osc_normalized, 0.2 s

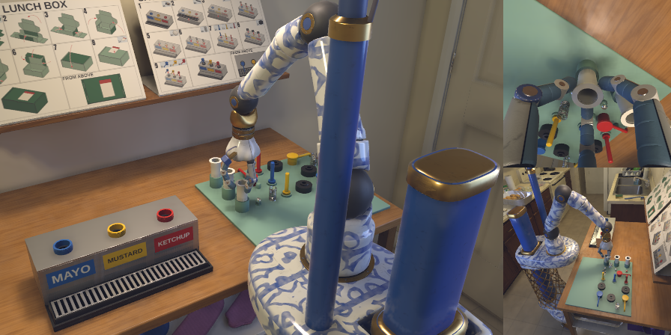R 459 -8 93, 1 0 -100, 100 -2 0, 34, tips 0 -24 147, 22 13 147, -22 13 147. Base. Camera -550 630 790, 73 -49 -47, -54 -84 2

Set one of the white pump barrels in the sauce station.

[0.000, 0.000, 0.000, 0.000, 0.000, 0.000, 0.81, 0.000, 0.025, 0.000, -0.020, -0.011, 0.000, 0.019, -0.011, 0.000, 0.000, 0.000, 0.000]
